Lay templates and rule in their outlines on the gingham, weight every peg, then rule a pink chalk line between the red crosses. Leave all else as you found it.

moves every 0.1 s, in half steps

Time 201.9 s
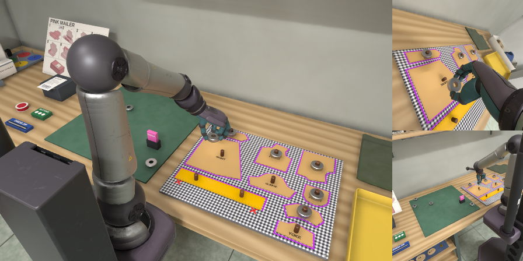C538 R515657439499600500599501511033t515522624i525571625m506569625r490542556l478542551e455556367

R652498415499530498500
R650498412499530498500
R649504408499528498500t503521494i498488497r500501500
R643512406499528498500
R628532416499524498500e568514529
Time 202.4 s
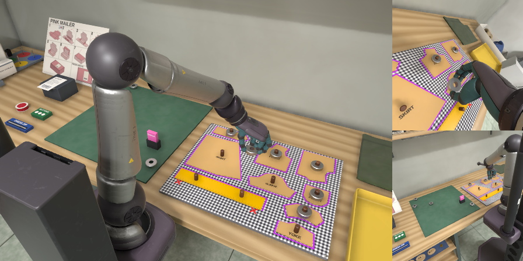C538 R544658422500600500600500491033t516522624i524571625m506569625r490543556l478542551e462557372

R607550429502522499500
R574564447
R544566467502510499500
R521554483499504498500
R507536492
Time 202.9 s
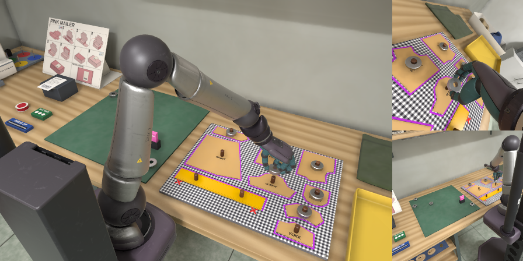C538 R559669412500600500598501481033t516522624i524571625m506569625r490543556l478542551e474561377

R503518496
hold
hold
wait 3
R497498499
R495498498
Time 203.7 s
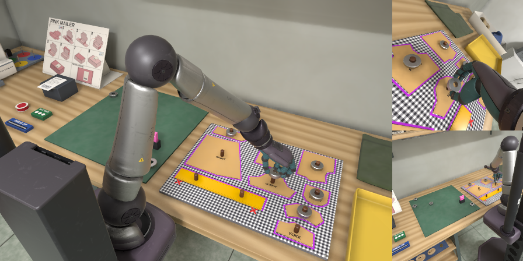C538 R560672412500600500598500481033t516522624i524571625m506569625r490543556l478542551e476561379

hold
hold
R499498498
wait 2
R499500498
R500502496
R499506494
